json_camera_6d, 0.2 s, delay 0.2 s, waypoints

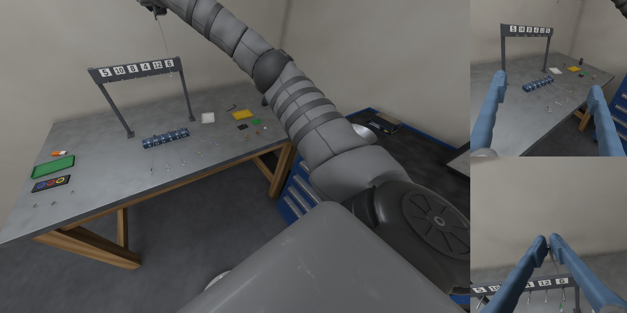R -285 -526 541, -45 -49 74, 89 -34 32, 4. L -531 43 294, 34 -62 70, 94 25 -24, 124. Camera 566, 0 -68 -73
{"right": {"position": [-0.285, -0.526, 0.541], "rotation": [-0.099, -0.802, -0.590, 0.885, -0.341, 0.316], "gripper": 0.004}, "left": {"position": [-0.531, 0.043, 0.294], "rotation": [0.030, -0.740, -0.672, 0.939, 0.252, -0.236], "gripper": 0.124}}

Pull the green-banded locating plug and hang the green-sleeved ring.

{"right": {"position": [-0.288, -0.547, 0.562], "rotation": [-0.099, -0.801, -0.590, 0.885, -0.341, 0.316], "gripper": 0.000}, "left": {"position": [-0.531, 0.043, 0.294], "rotation": [0.030, -0.740, -0.672, 0.939, 0.252, -0.236], "gripper": 0.124}}
